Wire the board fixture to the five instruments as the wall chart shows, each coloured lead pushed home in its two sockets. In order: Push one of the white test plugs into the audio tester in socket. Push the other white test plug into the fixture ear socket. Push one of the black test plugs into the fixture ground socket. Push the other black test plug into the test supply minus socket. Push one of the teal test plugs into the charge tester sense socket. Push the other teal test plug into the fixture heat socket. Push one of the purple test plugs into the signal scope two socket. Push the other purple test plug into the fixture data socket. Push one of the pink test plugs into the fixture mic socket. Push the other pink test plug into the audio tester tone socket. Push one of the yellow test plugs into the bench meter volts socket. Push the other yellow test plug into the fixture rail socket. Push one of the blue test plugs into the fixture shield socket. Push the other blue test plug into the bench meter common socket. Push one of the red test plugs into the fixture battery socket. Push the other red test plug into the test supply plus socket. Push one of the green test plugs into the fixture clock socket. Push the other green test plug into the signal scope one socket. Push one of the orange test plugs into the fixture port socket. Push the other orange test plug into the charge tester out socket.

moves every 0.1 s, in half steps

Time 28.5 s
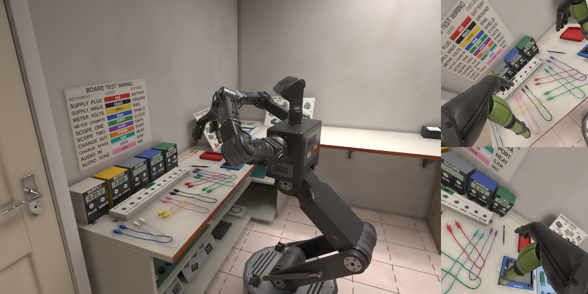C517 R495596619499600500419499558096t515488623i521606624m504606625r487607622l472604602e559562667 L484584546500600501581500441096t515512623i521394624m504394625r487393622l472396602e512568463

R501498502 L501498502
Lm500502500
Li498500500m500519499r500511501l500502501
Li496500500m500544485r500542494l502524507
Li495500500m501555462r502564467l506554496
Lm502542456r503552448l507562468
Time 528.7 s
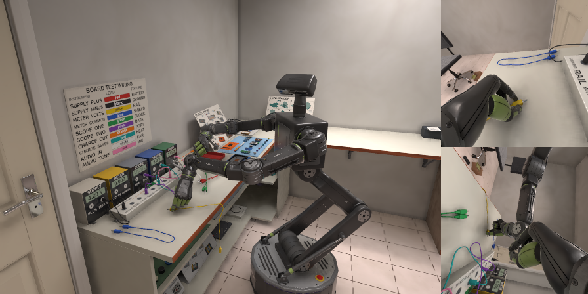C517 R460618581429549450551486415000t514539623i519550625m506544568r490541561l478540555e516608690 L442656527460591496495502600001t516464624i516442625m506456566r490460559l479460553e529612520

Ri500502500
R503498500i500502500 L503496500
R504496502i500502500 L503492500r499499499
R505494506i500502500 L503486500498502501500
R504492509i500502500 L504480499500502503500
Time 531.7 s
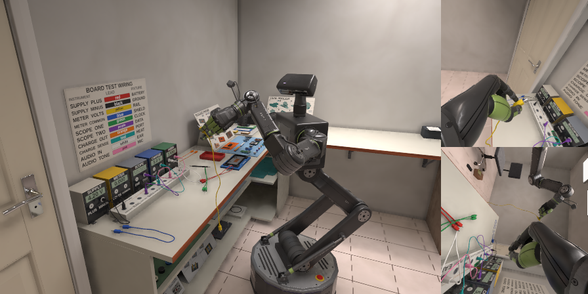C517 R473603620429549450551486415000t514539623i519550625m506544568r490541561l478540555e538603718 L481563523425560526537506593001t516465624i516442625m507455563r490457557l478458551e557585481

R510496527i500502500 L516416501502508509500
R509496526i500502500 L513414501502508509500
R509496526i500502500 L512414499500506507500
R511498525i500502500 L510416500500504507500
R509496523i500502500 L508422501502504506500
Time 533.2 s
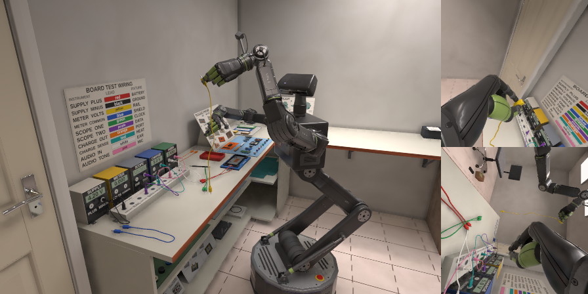C517 R477603633429549450551486415000t514539623i519550625m506544568r490541561l478540555e550600725 L484518524422554533544509589001t516465624i516442625m507455563r490457557l478458551e553559493

R503498500i500502500 L502494499
Ri500502500
Ri500502500
Ri500502500
Ri500502500
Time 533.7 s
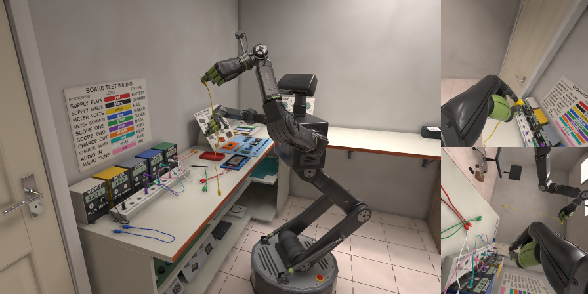C517 R477603633429549450551486415000t514539623i519550625m506544568r490541561l478540555e550600725 L484518524422554533544509589001t516465624i516442625m507455563r490457557l478458551e553559494

Ri500502500
Ri500502500
Ri500502500
Ri500502500
Ri500502500
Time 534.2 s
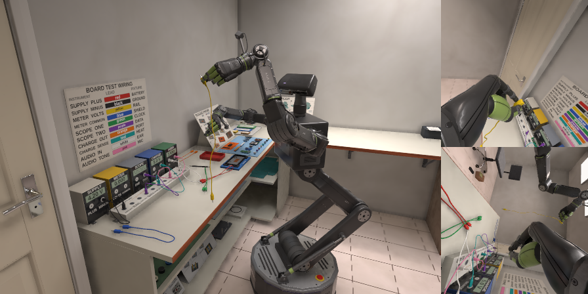C517 R477603633429549450551486415000t514539623i519550625m506544568r490541561l478540555e550600725 L484518524422554533544509589001t516465624i516442625m507455563r490457557l478458551e553559494

Ri500502500 L503498498
Ri500502500 L505498496
Ri500502500
hold
hold
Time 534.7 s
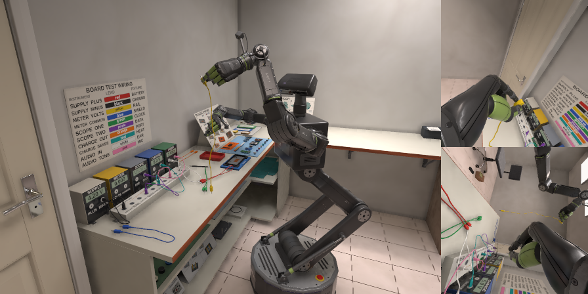C517 R477603633429549450551486415000t514539623i519550625m506544568r490541561l478540555e550600725 L484518523422554533544509589001t516465624i516442625m507455563r490457557l478458551e553559493

hold
hold
hold
hold
hold
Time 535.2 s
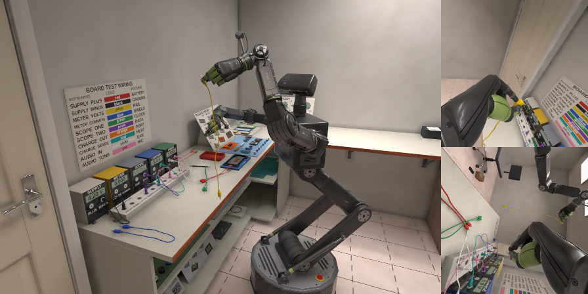C517 R477603633429549450551486415000t514539623i519550625m506544568r490541561l478540555e550600725 L484518523422554533544509589001t516465624i516442625m507455563r490457557l478458551e553559493

hold
hold
hold
hold
hold
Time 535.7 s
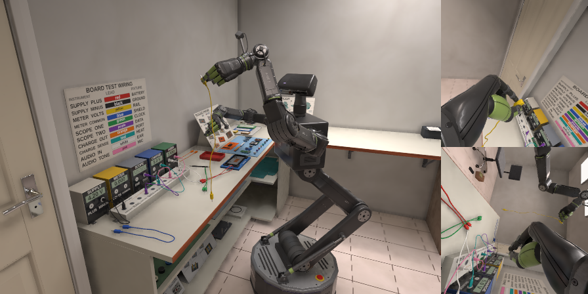C517 R477603633429549450551486415000t514539623i519550625m506544568r490541561l478540555e550600725 L484518523422554533544509589001t516465624i516442625m507455563r490457557l478458551e553559493

hold
hold
hold
hold
hold
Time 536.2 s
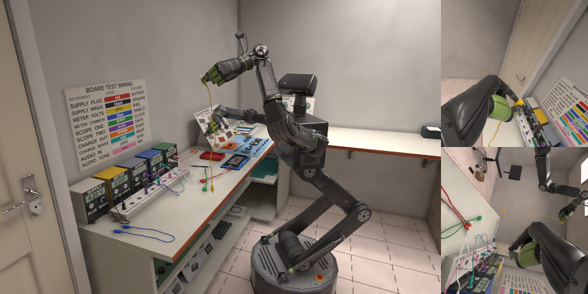C517 R477603633429549450551486415000t514539623i519550625m506544568r490541561l478540555e550600725 L484518523422554533544509589001t516465624i516442625m507455563r490457557l478458551e553559493

hold
hold
Ri500502500 L500498500498500501500
L494498502497500502500
L487500502494502502500
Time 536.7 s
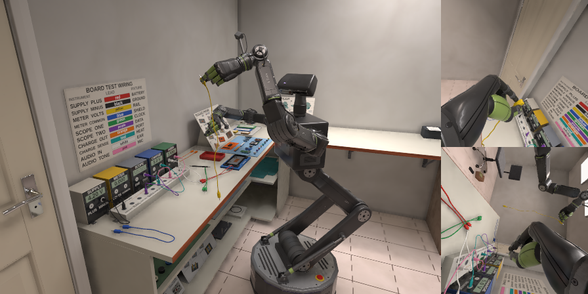C517 R477603633429549450551486415000t514539623i519550625m506544568r490541561l478540555e550600725 L483518524422553532544511589001t516465624i516442625m507455563r490457557l478458551e553559493

L482502503492504503500
L475502503490504503500
L469502505488504504500
L462502508486506505500
L454504509485506506500
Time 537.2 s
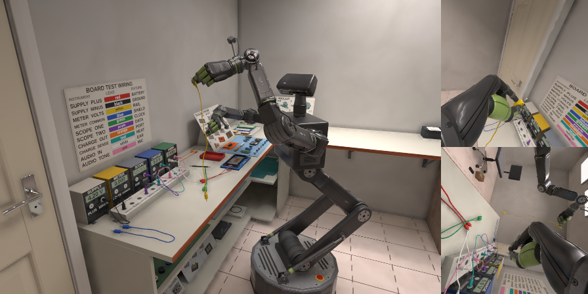C517 R477603633429549450551486415000t514539623i519550625m506544568r490541561l478540555e550600725 L473519526422555530548522585001t516465624i516442625m507455563r490457557l478458551e550561495

L447506509480506507500e489508508
L442506508479508508500e489508508
L435508510476510508500i501509497
L431510511473510510500t501491498i502510496r500500499
L424514511471510511500t501490497i502512495
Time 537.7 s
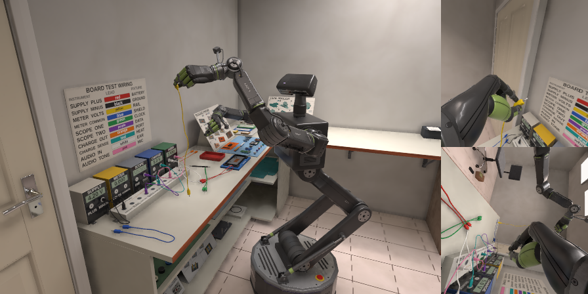C517 R477603633429549450551486415000t514539623i519550625m506544568r490541561l478540555e550600725 L455522529420555524552544573002t516465624i516443625m507455563r490457557l478458551e546564498

L421514514470512510500t501487496i502513495
L421516511470512510500t501485495i502513495m500500499
L425518510471512511500t502483494i503515494e480512520
Ri500502500 L433524507471510511500e482514516
L442526503473510510500e483516515
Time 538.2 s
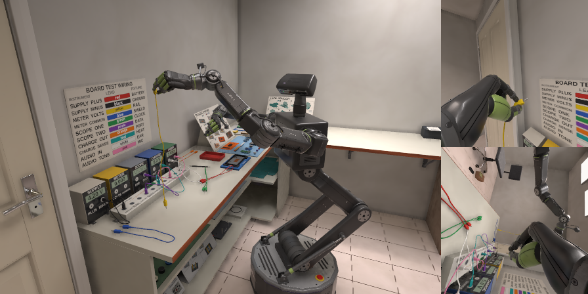C517 R477603634429549450551486415000t514539623i519550625m506544568r490541561l478540555e550600725 L434528532418555517555567550001t516465624i517443625m507455562r490457556l478458551e539567504

L451530501476510508500t502484495
L463532497479508508500
L476532495480508507500t501487496i501513495
L487534489484506505500t501492497i500508497
L502532486486506505500t501493498i500506498
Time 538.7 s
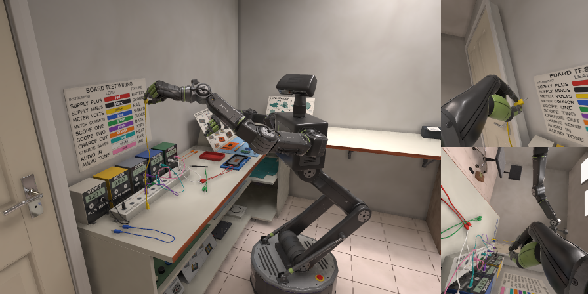C517 R477603634429549450551486415000t514539623i519550625m506544568r490541561l478540555e550600725 L425537531417553513555577533001t516465625i516443625m507455562r490457556l478458551e537573505

Ri500502500 L514534482488504504500m500500501
L527532480491504502500
L538530477493504500500t500492498
Ri500502500 L550530473496502498500i501507498e539520449
L560528471t500490497i501509497
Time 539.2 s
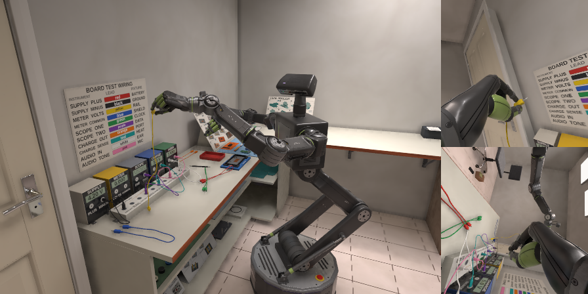C517 R477603633429549450551486415000t514539623i519550625m506544568r490541561l478540555e550600725 L434547525416553512555580525002t516465625i516443625m507455563r490457556l478458551e545580493

Ri500502500 L570526466499500498500t501488496i502511496
Ri500502500 L574524466t501487496i502512496
Ri500502500 L576522464499500496500t501485495i502514495
Ri500502500 L576522464t501484494i502515494m500500499
Ri500502500 L576524464i503515494
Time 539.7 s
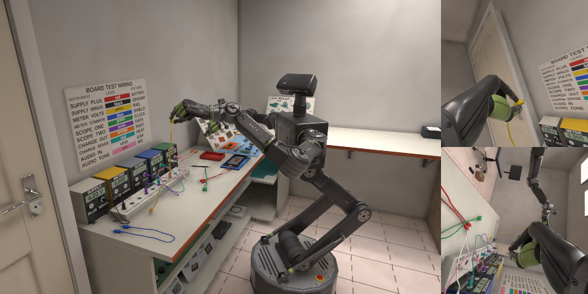C517 R477603633429549450551486415000t514539623i519550625m506544568r490541561l478540555e550600725 L454554515417555511556579525000t516464624i516443625m507455563r490457556l478458551e561587479

Ri500502500 L574526466500500497500e578508460
Ri500502500 L568530468
Ri500502500 L564534468500500497500
Ri500502500 L556542471501500494500
Ri500502500 L548546475
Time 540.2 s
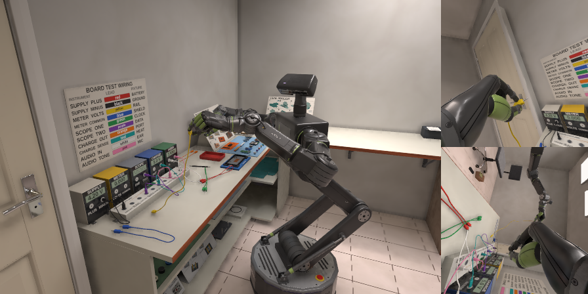C517 R477603633429549450551486415000t514539623i519550625m506544568r490541561l478540555e550600725 L471565506419557511558577526000t516464624i517443625m507455562r490457556l478458551e582590470

Ri500502500 L541552478t501487496i501513495
Ri500502500 L533558481500500497500t501489497i501511496
Ri500502500 L524562485499500496500t500494499i500506498
Ri500502500 L515566487m500500501
Ri500502500 L507568490500500497500t501493498
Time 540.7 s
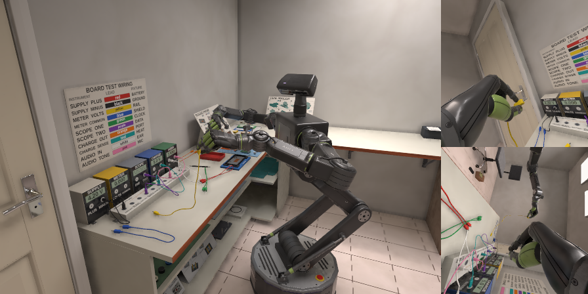C517 R477603633429549450551486415000t514539623i519550625m506544568r490541561l478540555e550600725 L478582501420559511559576526002t516466625i516443625m507455563r490457556l478458551e597594467

Ri500502500 L500568493t501492497
Ri500502500 L495564496500500497500
Ri500502500 L492560499
Ri500502500 L490552500499500498500
Ri500502500 L488546501
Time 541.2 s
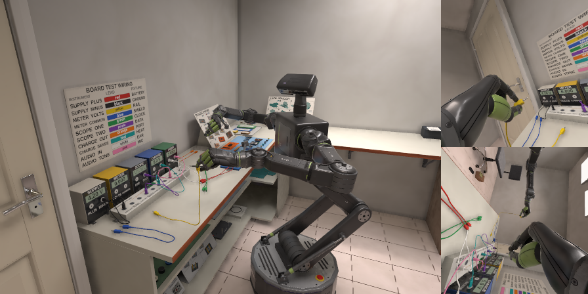C517 R477603633429549450551486415000t514539623i519550625m506544568r490541561l478540555e550600725 L476599500421560511561575526002t516465624i516443625m507455563r490457556l478458551e598596467

Ri500502500 L488540501
Ri500502500 L488534504
Ri500502500 L490526503
Ri500502500 L491520502
Ri500502500 L494514502
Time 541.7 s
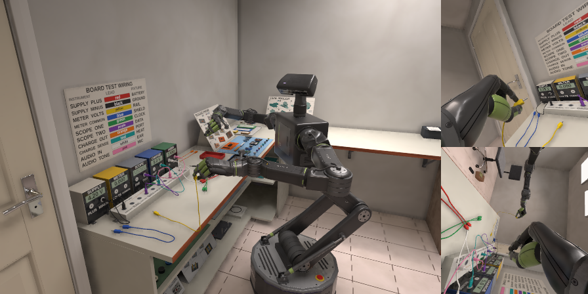C517 R477603633429549450551486415000t514539623i519550625m506544568r490541561l478540555e550600725 L473608501421560512561575526002t516465624i516443625m507455563r490457556l478458551e596600468

Ri500502500 L497508502
Ri500502500
Ri500502500
Ri500502500
Ri500502500
Ri500502500
Ri500502500 Lt500493499m500500501r500500501
Ri500502500
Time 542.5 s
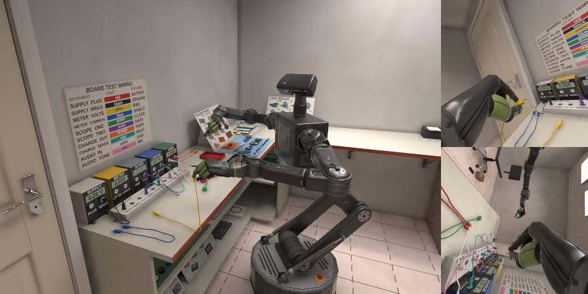C517 R477603633429549450551486415000t514539623i519550625m506544568r490541561l478540555e550600725 L473608501421560512561575526002t516465624i516443625m507455563r490457556l478458551e595600468

Ri500502500
Ri500502500
Ri500502500
Ri500502500
Ri500502500 L500498503
Ri500502500
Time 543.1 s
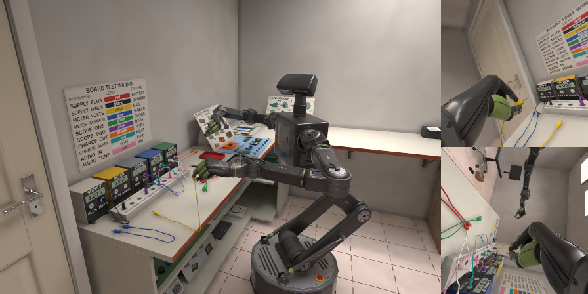C517 R477603633429549450551486415000t514539623i519550625m506544568r490541561l478540555e550600725 L472608501421560512561575526002t516465625i516443625m507455564r490457557l478458551e595600468

Ri500502500
Ri500502500
Ri500502500
R500498500500504497500t500501499i500503500
R496500495502512493500t500494500i500510502m500500502r500500502l500500501 L500500503502500499500
R483506487505520489500t500487500i499517502m500500505r500499503l501498503 L496510508
R463514473507528485500t500487501i498520502m500500506r500498503l501499504 L492522516
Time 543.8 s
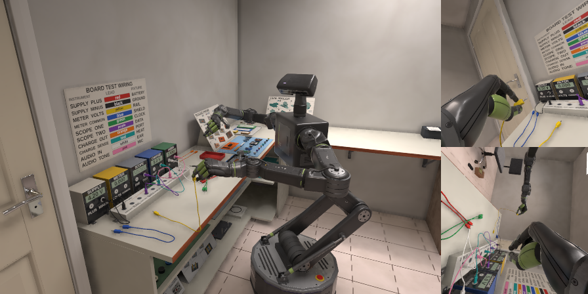C517 R476603633427552455545486412000t513536623i519552626m506544569r490541562l478540556e548600725 L472609502421561512561575526002t516465625i516443625m507455564r490457557l478458551e594601468

R443520460508532484500i498513499m500500504r500500502l501499503 L488532524e478512504
R430526452509534486500t501497501i498505499r500500502 L486540528
R425530451508536487500t501500501i498499499l500500501 L484542532
R423530450507534490500t501502500 L485544533502500499500
R423530450507534492500 L485542533
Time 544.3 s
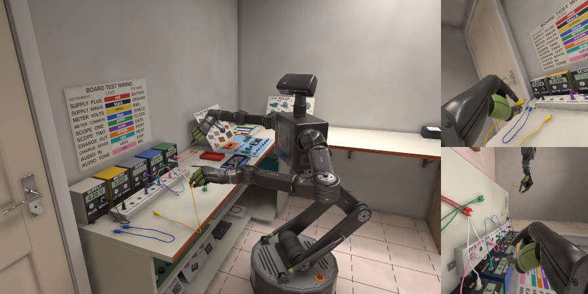C517 R456612621426566484511489401014t514526624i516567626m506544574r491540565l479539560e529600711 L468621510422561512562574527002t516465625i516443625m507455564r490457557l478458551e587607470

R423530450505538494500 L485542533
R435526458505534496500t500501500 L487534527
R457516472503524498500e467496452 L494522519
R481506487500514500500e484496475 L498510511
R496500498t500501500
